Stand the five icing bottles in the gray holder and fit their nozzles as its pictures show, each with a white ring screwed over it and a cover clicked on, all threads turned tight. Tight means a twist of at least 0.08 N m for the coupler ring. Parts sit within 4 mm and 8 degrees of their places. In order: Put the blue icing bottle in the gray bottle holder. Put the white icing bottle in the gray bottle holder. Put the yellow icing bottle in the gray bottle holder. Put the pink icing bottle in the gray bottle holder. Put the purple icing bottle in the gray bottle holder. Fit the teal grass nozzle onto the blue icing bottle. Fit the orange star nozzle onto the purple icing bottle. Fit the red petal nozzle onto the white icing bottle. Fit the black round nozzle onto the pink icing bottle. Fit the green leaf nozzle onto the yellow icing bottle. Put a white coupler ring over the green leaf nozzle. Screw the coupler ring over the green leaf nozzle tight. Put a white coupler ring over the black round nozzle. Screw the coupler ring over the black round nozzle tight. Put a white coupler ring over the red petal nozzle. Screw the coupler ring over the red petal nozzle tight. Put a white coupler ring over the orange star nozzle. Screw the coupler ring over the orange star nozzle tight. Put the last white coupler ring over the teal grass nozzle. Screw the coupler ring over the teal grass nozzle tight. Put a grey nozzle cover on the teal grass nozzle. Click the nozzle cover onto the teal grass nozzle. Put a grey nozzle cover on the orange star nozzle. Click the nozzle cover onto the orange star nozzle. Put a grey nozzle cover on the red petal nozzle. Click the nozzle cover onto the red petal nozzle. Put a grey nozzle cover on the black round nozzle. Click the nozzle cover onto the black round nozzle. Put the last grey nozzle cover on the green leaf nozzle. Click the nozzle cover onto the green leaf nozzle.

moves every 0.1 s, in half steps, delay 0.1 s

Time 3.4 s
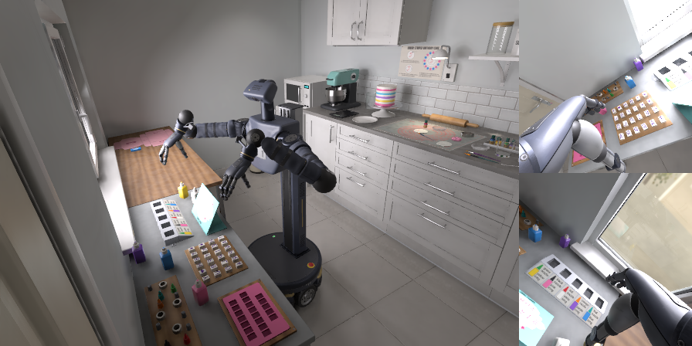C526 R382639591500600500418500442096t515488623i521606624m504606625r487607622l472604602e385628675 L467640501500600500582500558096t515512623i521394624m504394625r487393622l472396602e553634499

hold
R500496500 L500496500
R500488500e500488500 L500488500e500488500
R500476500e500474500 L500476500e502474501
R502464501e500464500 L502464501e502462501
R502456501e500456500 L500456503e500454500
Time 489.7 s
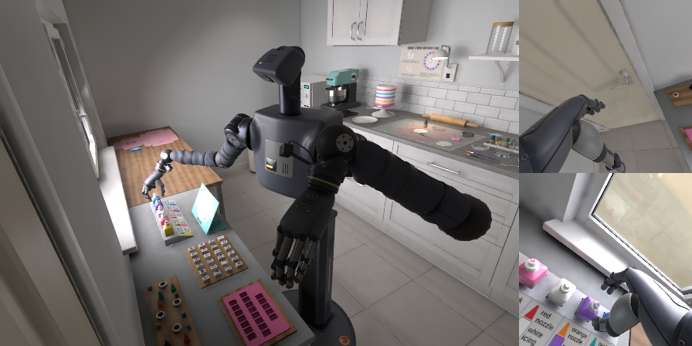C526 R351682580500600500412500453050t515514624i524580626m506579625r490540561l479540556e448637579 L511597356500600500568500574096t515512623i521394624m504394625r487393622l472396602e596592371

R500462500r500500502
R500480500r500500502l500500502
Rr500500502
Rr500500502
Rr500500502
hold
Rt500497500i499504500m500496498
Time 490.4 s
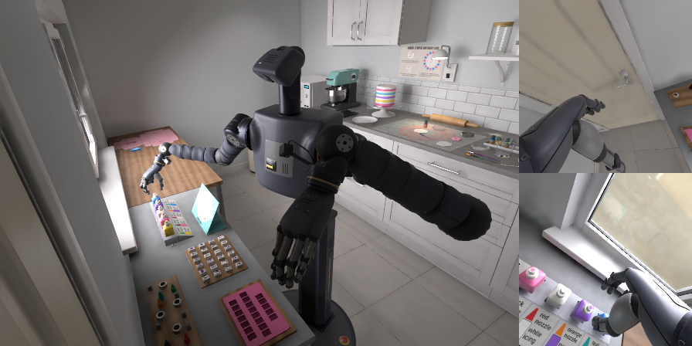C526 R351675580500600500412500453051t515514624i524580626m506580625r490540566l478539560e448635581 L511597356500600500568500574096t515512623i521394624m504394625r487393622l472396602e596592371

Rt499489501i496512501m499479488
Rt500480500i495517500m499467469
Rt500478499i494520498m500470460
Rt500484498i494515497m501484466
Rt500492498
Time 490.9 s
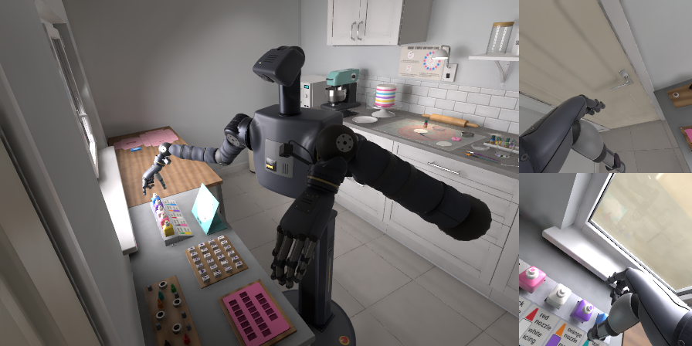C526 R351675580500600500412500453065t515492624i518601625m506545590r490540566l479539560e448635581 L511597356500600500568500574096t515512623i521394624m504394625r487393622l472396602e596592371

Rm500498493
Rm500500495
R500496500t500508501i500496501m500501496
R501482498t500516502i500488502
R504466491500496500500t500516501
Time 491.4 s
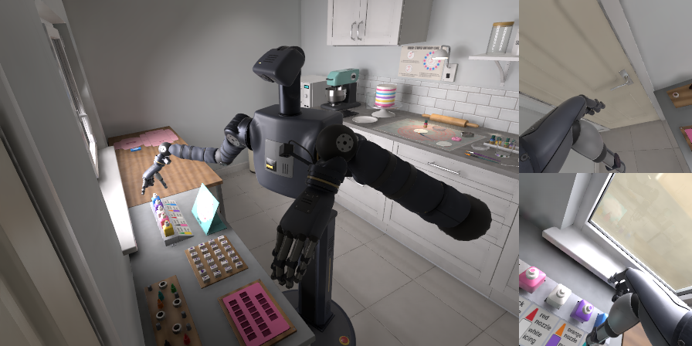C526 R351674580500600500412500453066t515492624i515603624m506543575r490540566l479539560e448635581 L511597356500600500568500574096t515512623i521394624m504394625r487393622l472396602e596592371

R511458465500494500500t500512500i500486500
R518456438500494500500t500510500i500488500
R526464415500494500500t500514500i500489500
R532474402500492500500t500514500i500487500
R531480398500492500500t500511500i500488500
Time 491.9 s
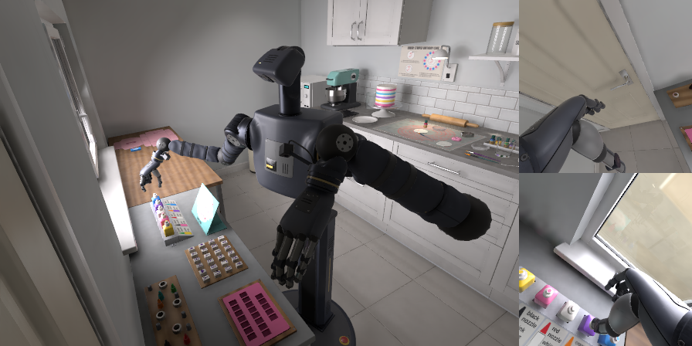C526 R355664565500600500414500448035t515514625i515583625m506544575r490540566l479539560e450635582 L511597356500600500568500574096t515512623i521394624m504394625r487393622l472396602e596592371

R531484398498492499500t500499500i500498500
R531486398498492499500t501505499i501494499m500500498r500500499l500500499
R532490396500492500500t500498500i500499500m500500499r500500501l501500500
R532494396500492500500t500505499i500493499r500500499
R532498396498494499500t500501500i500499500m500500501r500500501
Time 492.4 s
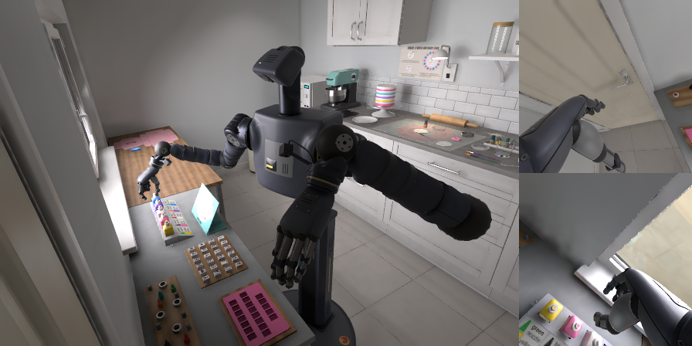C526 R364660536499600501419500442023t515521624i516573625m506544573r490540566l479539559e452639579 L511597356500600500568500574096t515512623i521394624m504394625r487393622l472396602e596592371

R532500396498494499500t500504500i500497500r500500499
R530500395500492500500t501508499i501493499m500500498r500500498l500500498
R530500395500492500500t500501500i500499500m500500501r499500500l499500500
R532500396498492499500t499497500i499502500m500500501r500500501l500500501
R531498398498492499500t499495501i499504501
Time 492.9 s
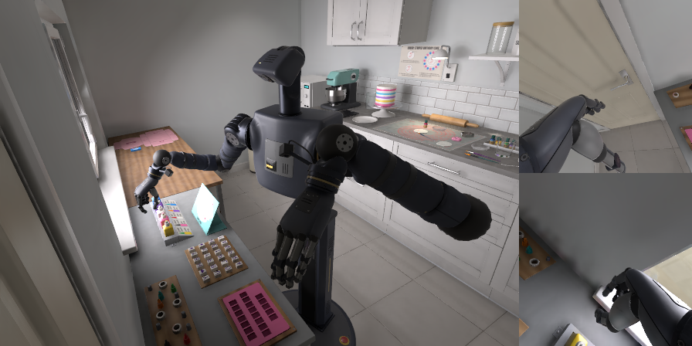C526 R373660507500600501423500437015t516526624i516569625m506543573r490540565l478539559e446641574 L511597356500600500568500574096t515512623i521394624m504394625r487393622l472396602e596592371

R531500398498492499500
R532502396500494500500
R532506396500494500500
R531512398498492499500
R531522398498492499500
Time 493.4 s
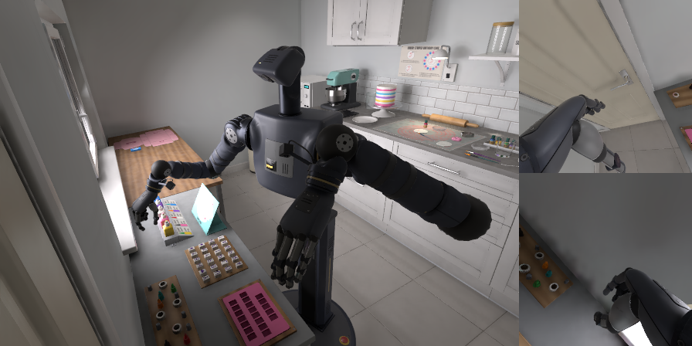C526 R382661478500600501427500432021t515522625i515572625m506543574r490540566l479539560e434643562 L511597356500600500568500574096t515512623i521394624m504394625r487393622l472396602e596592371

R532530401498492499500
R532538402498492499500
R530544406499492502500
R528550410499492502500
R524566425498494499500
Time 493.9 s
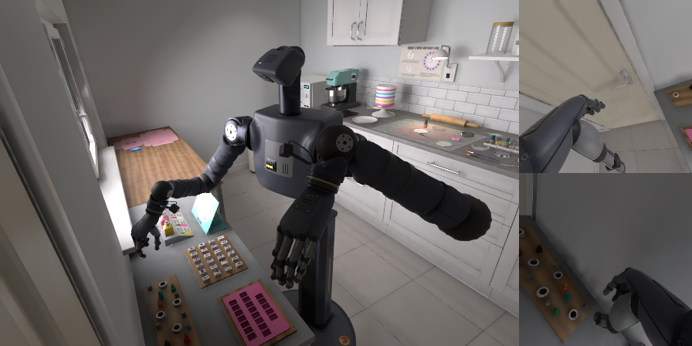C526 R391671451500600501433500426021t515522625i515572625m506543574r490540566l479539560e430650542 L511597356500600500568500574096t515512623i521394624m504394625r487393622l472396602e596592371

R518582444498494499500
R510590467499492502500
R504588486499492502500
R501570498
R501546503498496499500
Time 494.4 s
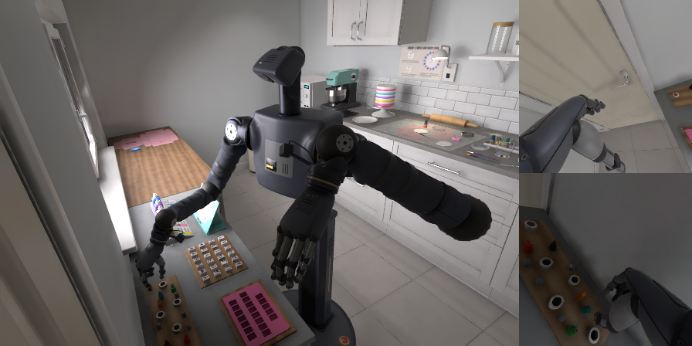C526 R394693439500600500438500422021t515522625i515572625m506543574r490540566l479539560e435656533 L511597356500600500568500574096t515512623i521394624m504394625r487393622l472396602e596592371

R501522503
R499506502
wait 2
R500500500
R500504500t500506500i500496500
R500520500t500507500i500495500
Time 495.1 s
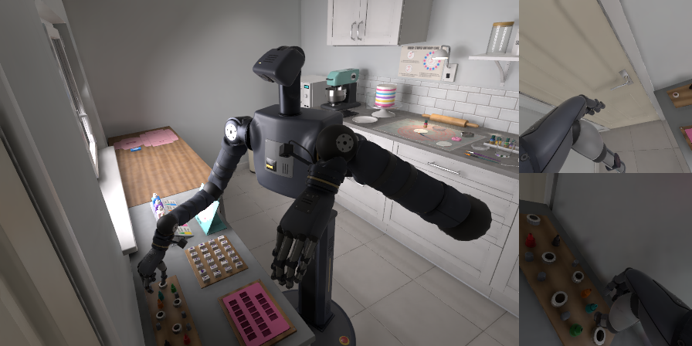C526 R394698440500600500439500421021t515522625i515572625m506543574r490540566l479539560e437657534 L511597356500600500568500574096t515512623i521394624m504394625r487393622l472396602e596592371

R500538500t500507500i500495500
R500544500t500506500i500495500
R502542501t500505500i500495500
R502532501t500505500i500495500
R500520500t500505500i500494500
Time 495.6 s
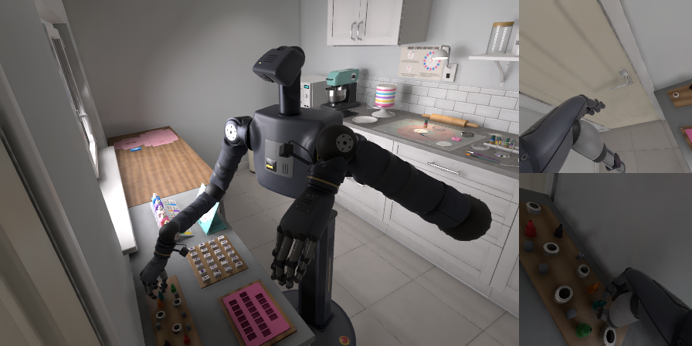C526 R394707440500600500439500421008t515531625i515565626m506543574r490540566l479539560e439658533 L511597356500600500568500574096t515512623i521394624m504394625r487393622l472396602e596592371

R499508502t500505500i500494500
Rt500503499i500497499
Rt501507497i501493497m500500498r500500498l500500498
R500502500t501511496i502489496m500500497r500500497
Rt501512496i502489496l501500497
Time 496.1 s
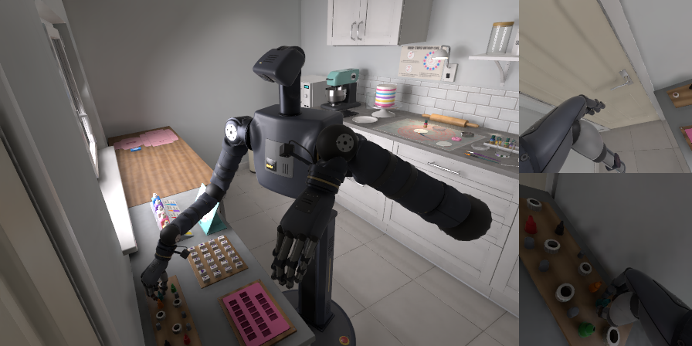C526 R394709440500600500439500421004t515534624i515561625m506544574r490540565l479539559e440658533 L511597356500600500568500574096t515512623i521394624m504394625r487393622l472396602e596592371

R500498500m500500497r500500497l501501497
R500484500500504500500m500500497r500500497
R499464502500508500500m500500497r500500497l500500498
R498446504500512500500m500500497r500500497l500500498
R494436513500514500500
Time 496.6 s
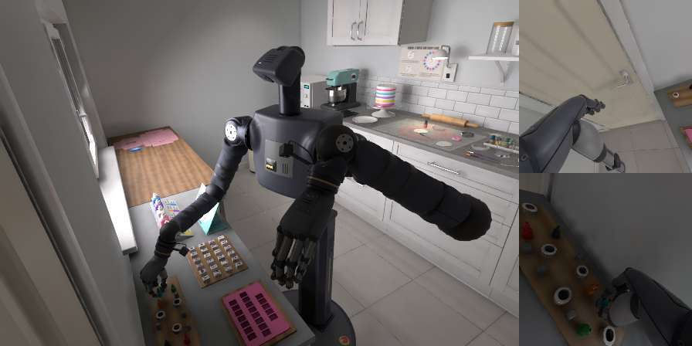C526 R394704440500600500435500424003t515534624i516561625m506544569r490540561l479540555e440658533 L511597356500600500568500574096t515512623i521394624m504394625r487393622l472396602e596592371

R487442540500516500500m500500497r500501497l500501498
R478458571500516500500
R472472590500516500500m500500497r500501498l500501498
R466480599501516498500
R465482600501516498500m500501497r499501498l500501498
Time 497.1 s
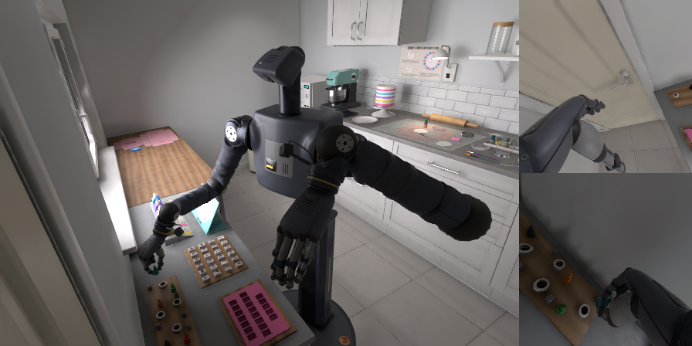C526 R389692457500600499424499434003t515534624i516561625m506544565r490541558l479541552e440656544 L511597356500600500568500574096t515512623i521394624m504394625r487393622l472396602e596592371

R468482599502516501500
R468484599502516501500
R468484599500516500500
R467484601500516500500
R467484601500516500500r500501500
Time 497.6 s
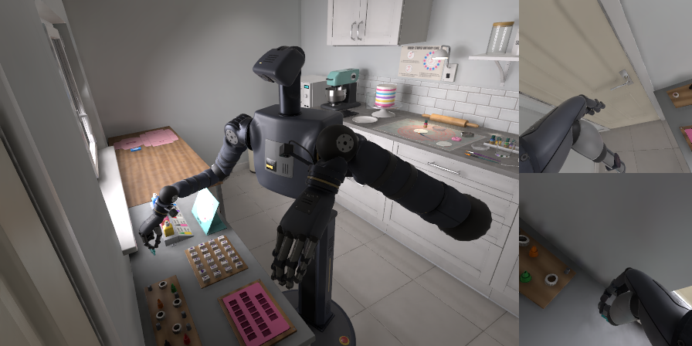C526 R379687485500600499415500447000t516542622i517554623m507545563r490542556l478542551e443648564 L511597356500600500568500574096t515512623i521394624m504394625r487393622l472396602e596592371

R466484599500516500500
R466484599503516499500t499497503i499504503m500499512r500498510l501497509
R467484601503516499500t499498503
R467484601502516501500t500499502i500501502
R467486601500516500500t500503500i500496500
